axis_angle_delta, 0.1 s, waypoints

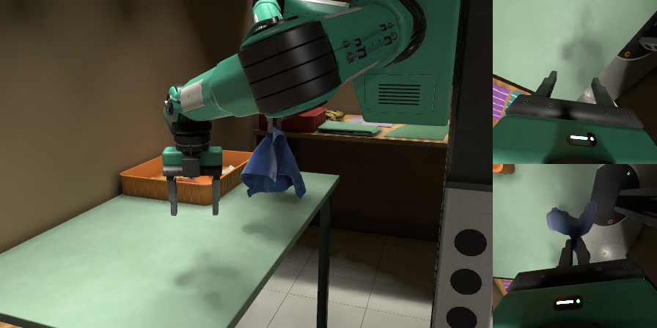R 337 88 274, 0 1 -100, -95 -32 0, 9. L 400 397 163, 0 0 -100, -92 -38 0, 70. Base. Camera -27 1189 489, 36 -90 -26, -93 -37 -1

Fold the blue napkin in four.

right position: -0.5 0.6 -0.1; rotation: -0.01 0.01 1.00 8.0; gripper: 0.7
left position: -0.1 0.0 -0.1; rotation: 0.09 -0.08 -0.99 3.5
base: 0.0 0.0 0.0
